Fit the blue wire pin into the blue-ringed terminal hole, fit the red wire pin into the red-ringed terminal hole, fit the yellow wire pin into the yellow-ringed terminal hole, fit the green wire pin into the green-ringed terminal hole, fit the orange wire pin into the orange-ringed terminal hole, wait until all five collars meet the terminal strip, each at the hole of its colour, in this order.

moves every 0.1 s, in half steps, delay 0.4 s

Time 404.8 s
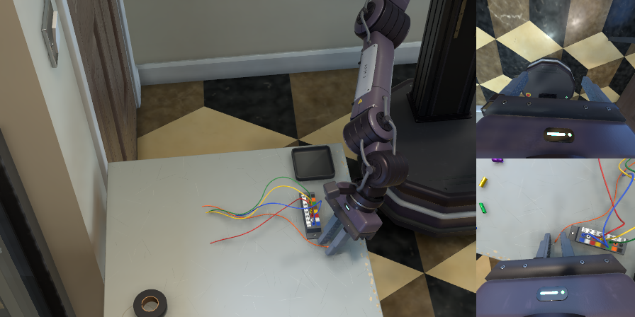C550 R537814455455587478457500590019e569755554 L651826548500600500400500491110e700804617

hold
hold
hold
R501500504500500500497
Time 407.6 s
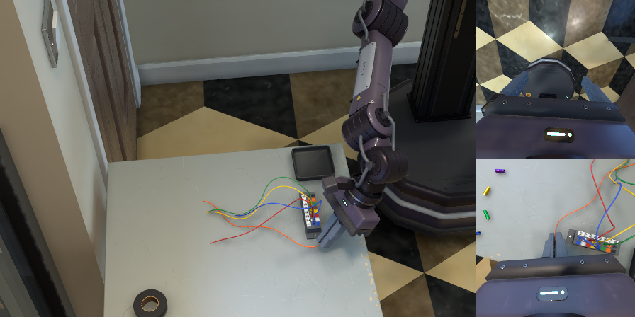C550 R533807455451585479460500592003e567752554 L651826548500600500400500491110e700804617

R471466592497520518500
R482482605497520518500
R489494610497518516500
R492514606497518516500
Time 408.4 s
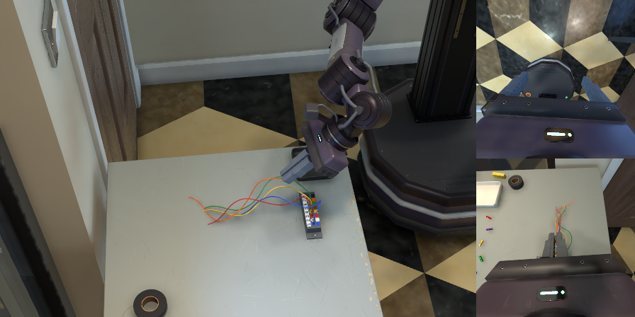C550 R516786483429570488483500599003e554770573 L651826548500600500400500490110e700804617

R508550502
R506524502
R503506503
hold
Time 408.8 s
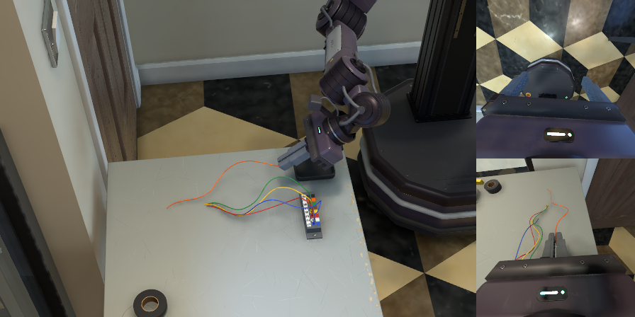C550 R516800493424565493490500600003e551775581 L651826548500600500400500491110e700804617

hold
hold
hold
R502498501
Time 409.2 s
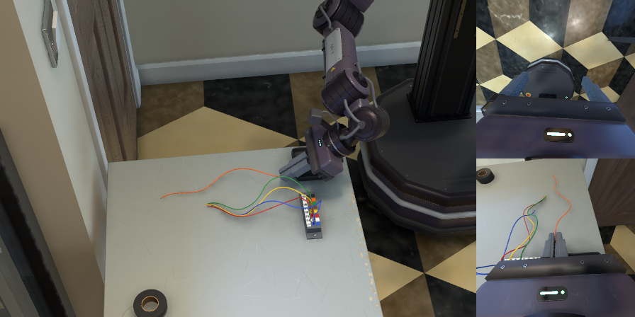C550 R516805493425565493490500600003e550775582 L651826548500600500400500491110e700804617

hold
R502498501
hold
hold
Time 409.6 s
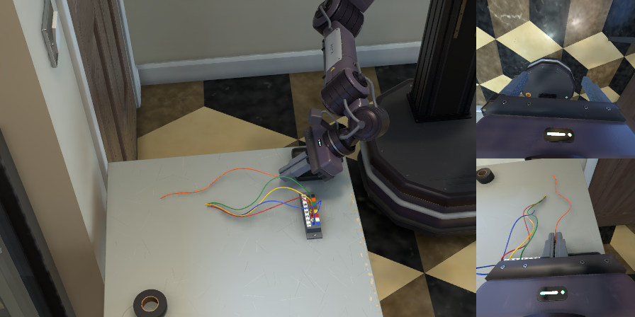C550 R516805493425566493490500600003e550775582 L651826548500600500400500491110e700804617

R506500487
R510506474e506476466
R512510468
R512510468
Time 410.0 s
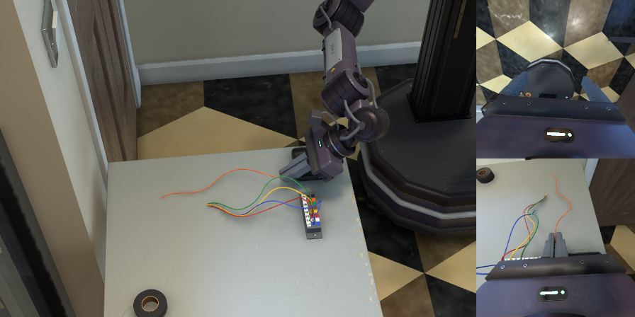C550 R516805493425566493490500599003e550775581 L651826548500600500400500490110e700804617

R512510476
R512508487
R513504498
R514502502
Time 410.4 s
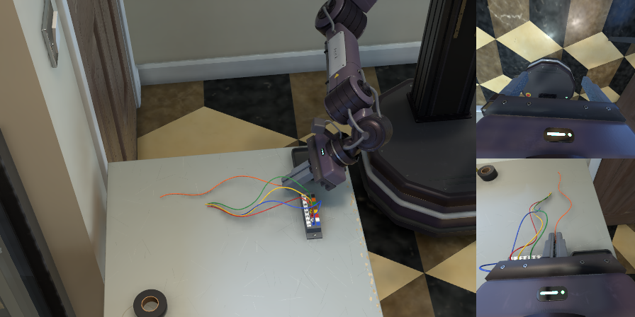C550 R518807487425565493490500600003e552770575 L651826548500600500400500490110e700804617

R511500504
R510496503
R510492503
R513488504499500496500
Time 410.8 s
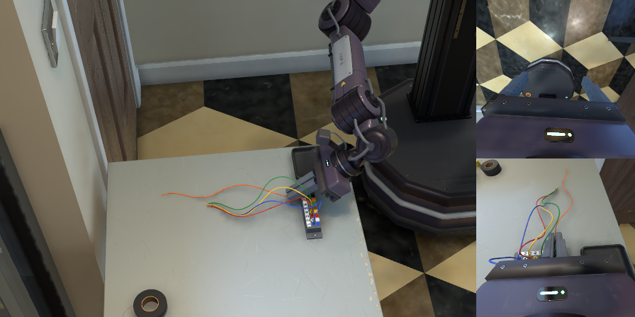C550 R520809484425566492490500599003e553770573 L651826548500600500400500491110e700804617

R511490504501500484500
R508496502504500474506
R504500501504500468500
R503500503502500465500
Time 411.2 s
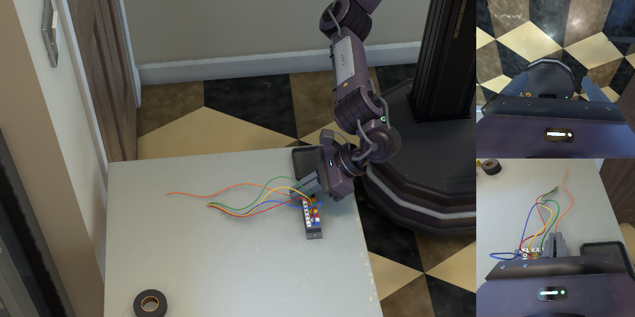C550 R522809484425566493490500600003e554771573 L651826548500600500400500491110e700804617

R503500503502500467500
R503500503504500468500
R503498503504500468500
R503498503504500468500e509470471
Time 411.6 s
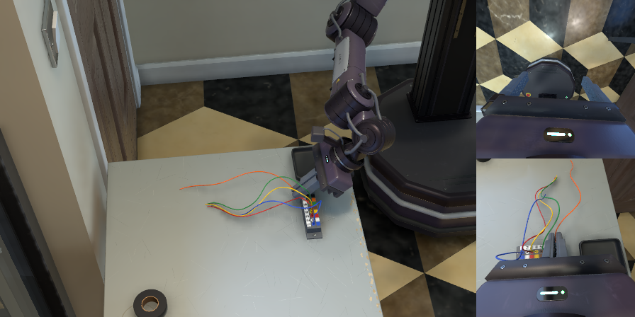C550 R523809484440580494490500600003e558773571 L651826548500600500400500490110e700804617

R503498503504500468500
R506498502503500470500
R510494503502500482500
R511488505500500494500
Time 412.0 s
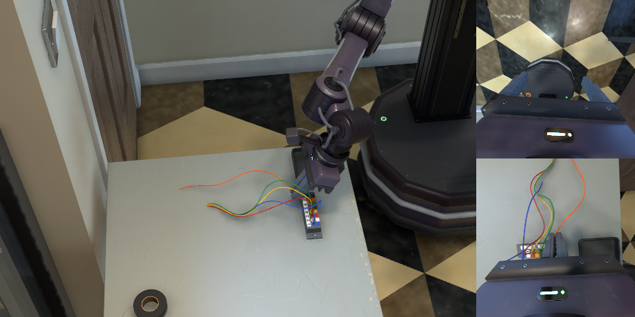C550 R523809484462592496490500600003e562770566 L651826548500600500400500491110e700804617

R509490505
hold
hold
R503496503
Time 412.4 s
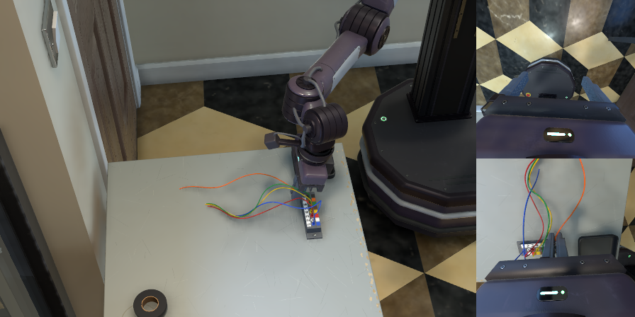C550 R524809484479598498490500600003e563766563 L651826548500600500400500491110e700804617

hold
hold
R501484504
R499474504500502500500
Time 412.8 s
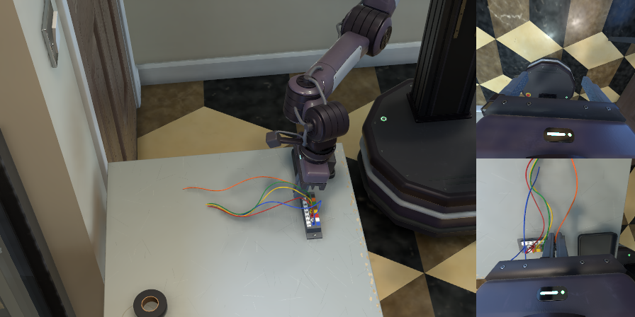C550 R524808484479598498490500600003e563766562 L651826548500600500400500490110e700804617

R501476504500516500500
R505486506500530500500
R506492506498534499500
R508494507498534499500
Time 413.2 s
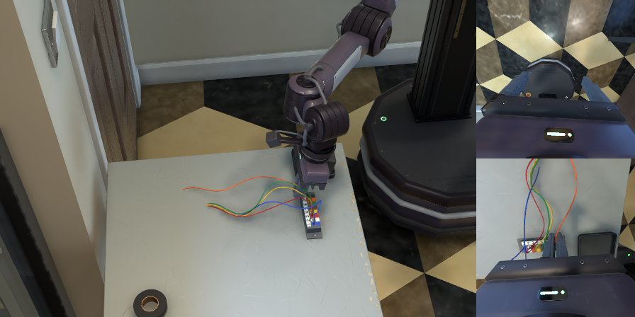C550 R524807484479598498490500600003e563765562 L651826548500600500400500490110e700804617

R510494507500534500500
R511492505500534500500
R511494504500536500500
R511498504500536500500
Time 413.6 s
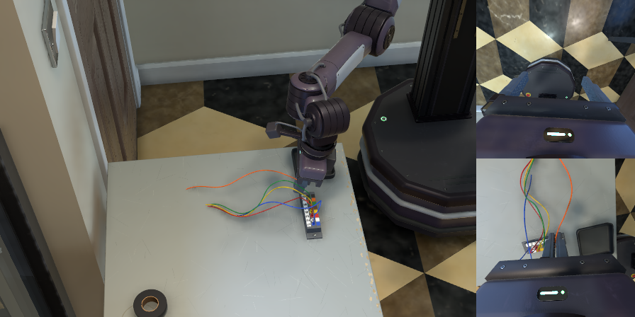C550 R525804485480598502512500599003e565765561 L651826548500600500400500491110e700804617

R511498504500534500500
R511498505498534499500e502490494
R513498506498534499500
R513498504500534500500
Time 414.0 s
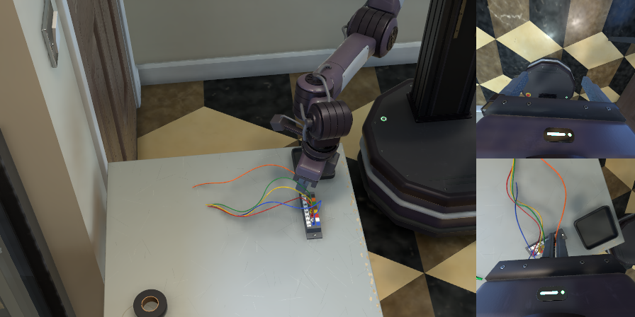C550 R526804485482598508539500592003e566765560 L651826548500600500400500491110e700804617

R511496504500536500500
R510496503500536500500
R510498501500534500500
R507500498500530500500
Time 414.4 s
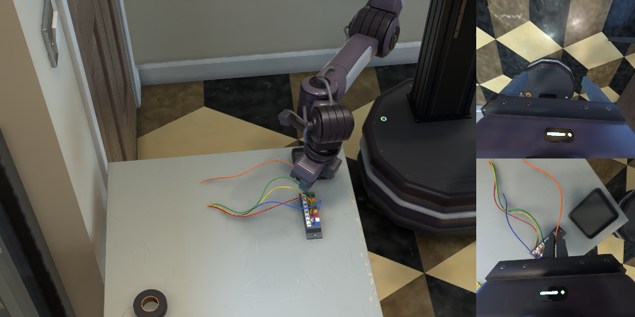C550 R529804485485598512561500579003e567764559 L651826548500600500400500491110e700804617

R500504494498518499500
R493508489
R494504494
hold
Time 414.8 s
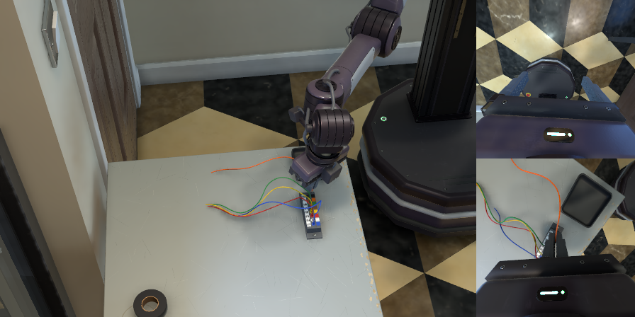C550 R530804485489598516580500560003e567763558 L651826548500600500400500490110e700804617

R501498503
hold
hold
hold
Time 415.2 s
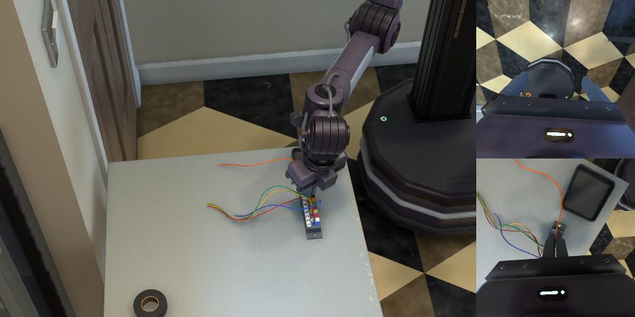C550 R529805483490598516583500555003e566760557 L651826548500600500400500491110e700804617

hold
R503498505
R502498507
hold
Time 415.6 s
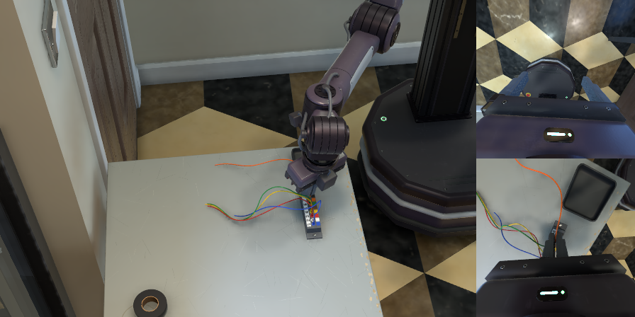C550 R529806483490598516583500555003e566759557 L651826548500600500400500490110e700804617

hold
hold
R503500503500500500504
R503502503
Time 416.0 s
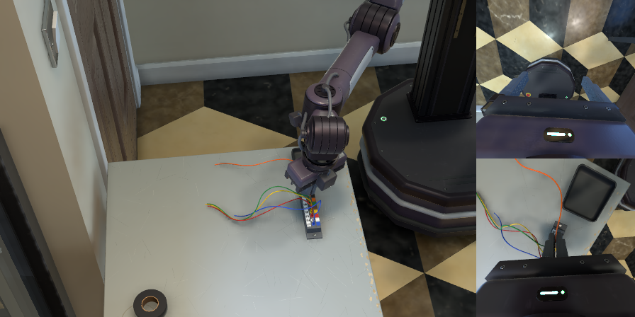C550 R529806483490598516583500556003e566760558 L651826548500600500400500491110e700804617

R501504503
R501504504
R503506505
R503508505
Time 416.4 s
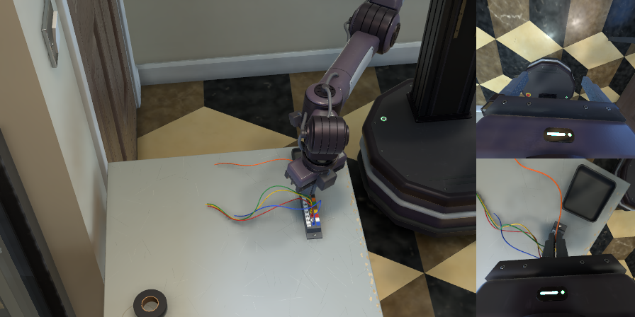C550 R529806483490598516583500556003e566760558 L651826548500600500400500491110e700804617

R503508505
R503508505
R503508505502500501500
hold
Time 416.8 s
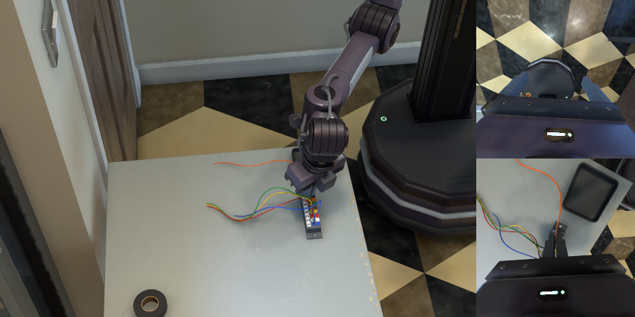C550 R529807483490598515583500555003e566760558 L651826548500600500400500490110e700804617

hold
hold
R503504505
R503508505
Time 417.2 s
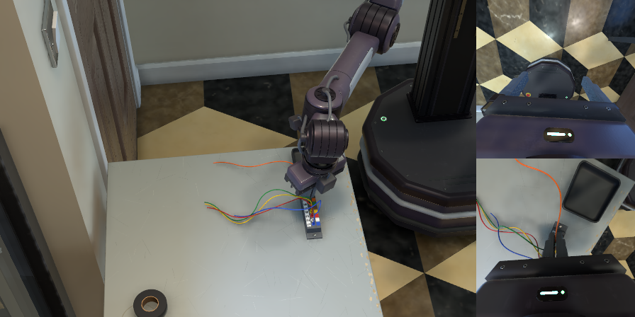C550 R529809483489598516583500555003e566760558 L651826548500600500400500490110e700804617

hold
hold
R503502505
R503498505
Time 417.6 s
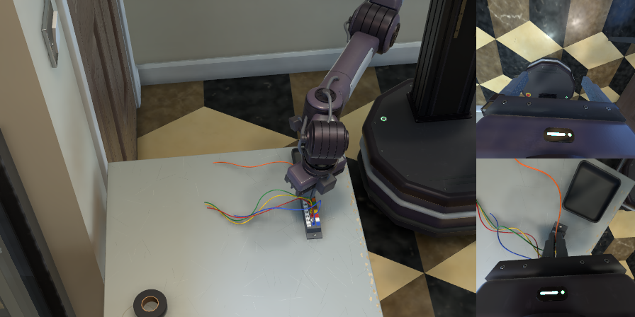C550 R529809483489598516583500555003e566760558 L651826548500600500400500491110e700804617

hold
hold
R503496505500500500514
R503496505500500500509
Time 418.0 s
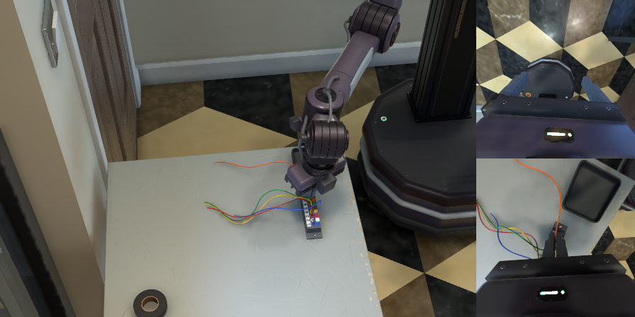C550 R529809483489598516583500555003e566760558 L651826548500600500400500491110e700804617

hold
hold
hold
hold
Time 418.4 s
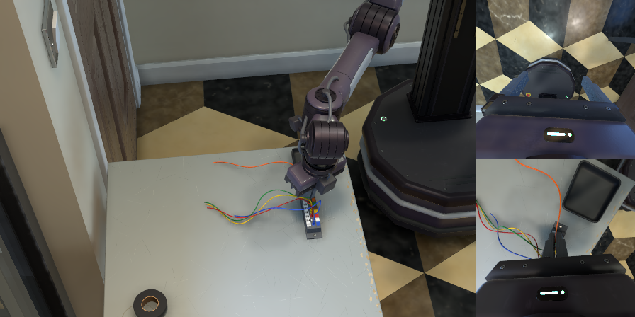C550 R529809483490598516583500555003e566760558 L651826548500600500400500490110e700804617

R503498503
hold
hold
hold
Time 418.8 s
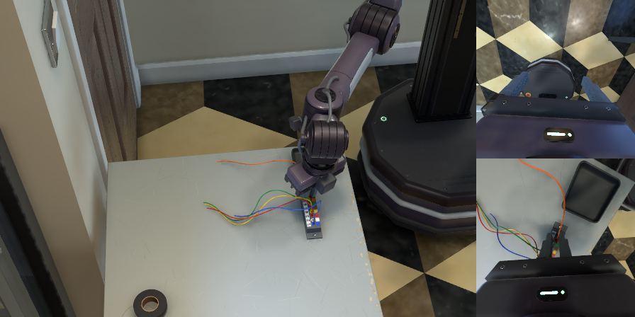C550 R529809483490598516583500555012e566760558 L651826548500600500400500491110e700804617

R505476497490500505500
R508454494478500510500
R511438493473500513500
R511430493471500514500
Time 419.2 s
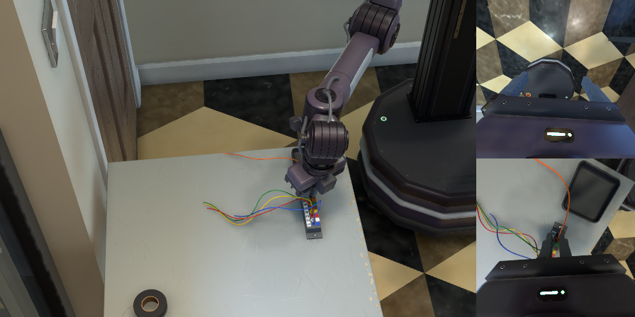C550 R529809483490598516583500555012e566760558 L651826548500600500400500491110e700804617

R511430491473500513500
R511434491476500511500
R509446492479500508500
R506462495484500505500
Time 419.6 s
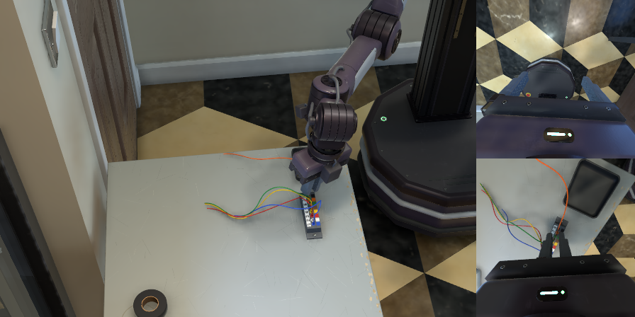C550 R530798481482598500583515554012e570770562 L651826548500600500400500490110e700804617

R503478499492500504500
hold
hold
hold
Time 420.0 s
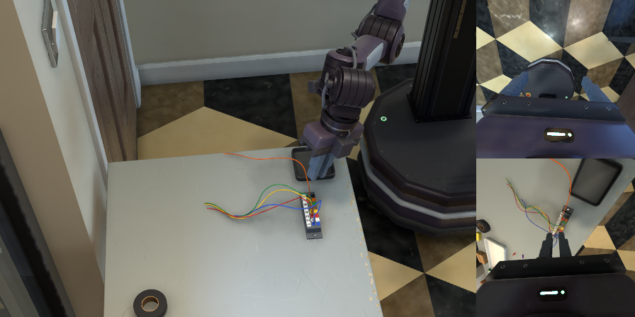C550 R532785479475595482581531550012e571774564 L651826548500600500400500491110e700804617

hold
hold
hold
hold
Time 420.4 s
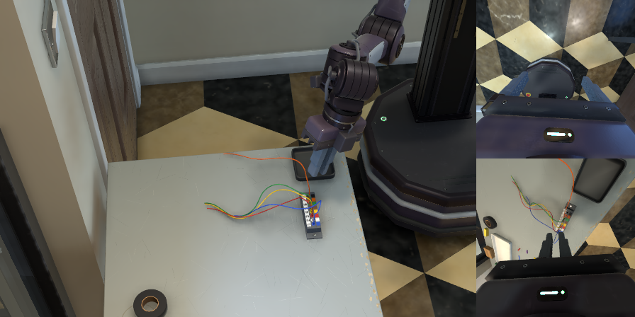C550 R532784479473594481580533549012e571774564 L651826548500600500400500491110e700804617

hold
hold
hold
hold
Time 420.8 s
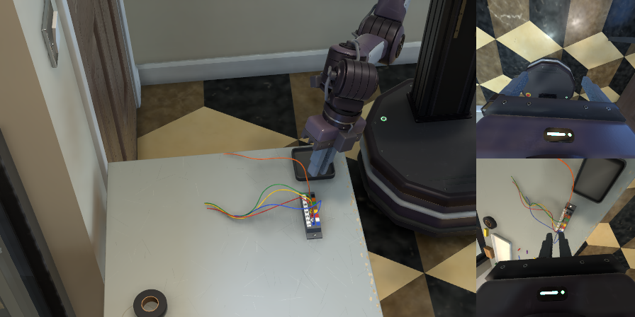C550 R532784479473594481580533549012e571774564 L651826548500600500400500491110e700804617

hold
hold
hold
hold
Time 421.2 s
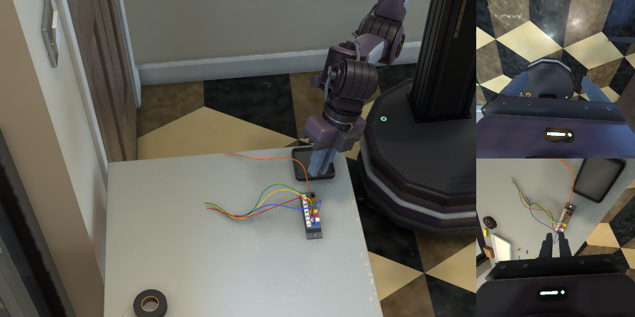C550 R532784479473594481580533549012e571774564 L651826548500600500400500491110e700804617

hold
hold
hold
hold
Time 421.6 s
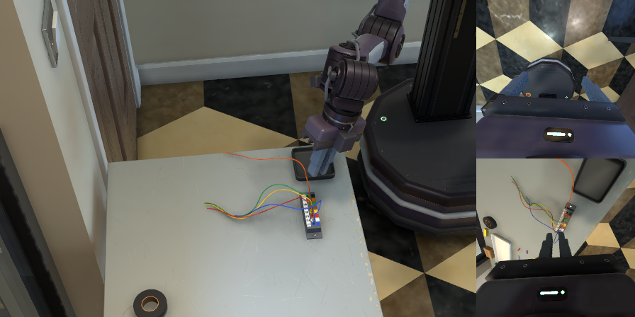C550 R532784479473594481580533549012e571774564 L651826548500600500400500491110e700804617

done
